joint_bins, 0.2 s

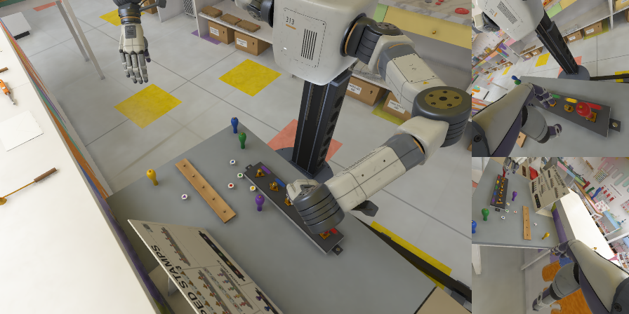R joints -39 117 42 97 129 -55 -32, 540 -319 1113, 0 0 -100, 65 76 0, 96, tips 15 -12 123, 21 106 124, 4 106 125, -13 107 122, -28 104 102. L joints 99 49 -110 66 132 -101 -123, 529 350 980, 0 0 -100, 75 66 0, 43, tips 15 -18 124, 24 -76 125, 6 -76 125, -10 -40 66, -22 -39 59. Torso joints 695. Base. Camera 885 500 1638, -42 -48 -77, -71 70 -5

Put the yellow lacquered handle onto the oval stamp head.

128 128 128 128 128 128 128 255 128 128 128 128 128 128 128 128 128 128 128 128 128 128 128 127 118 130 130 140 155 170 113 128 128 128 128 128 128 128 128 128 128 128 128 128 128 128 128 128 128 128
